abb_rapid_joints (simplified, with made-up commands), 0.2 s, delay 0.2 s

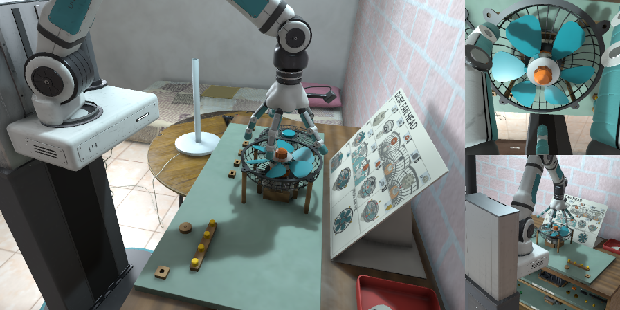R joints -23 25 102 0 53 152, 549 205 179, -1 0 -100, -64 -77 0, 158, tips 0 -88 147, 111 -36 131, 53 72 147, -52 72 147, -113 -36 129. Torso joints 674. Base. Camera 731 -505 567, -35 78 -52, 91 41 0
MoveAbsJ [-22.6,24.8,102.5,0.2,52.9,152.1], v10, fine, tool0;
g_MoveTo 158.1;
Set_thumb [0.0,-88.1,146.9];
Set_index [111.5,-36.2,130.5];
Set_middle [52.8,72.3,146.5];
Set_ring [-52.5,72.3,146.5];
Set_little [-112.6,-36.5,129.4];
Set_torso [673.9];
Set_base [0.0,0.0,0.0];

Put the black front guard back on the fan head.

MoveAbsJ [-28.0,26.7,99.5,0.3,53.9,128.7], v200, fine, tool0;
g_MoveTo 133.5;
Set_thumb [0.0,-73.5,147.0];
Set_index [113.2,-36.8,129.3];
Set_middle [43.5,59.7,147.0];
Set_ring [-43.2,59.7,146.9];
Set_little [-112.4,-36.5,129.6];
Set_base [0.0,0.2,0.0];
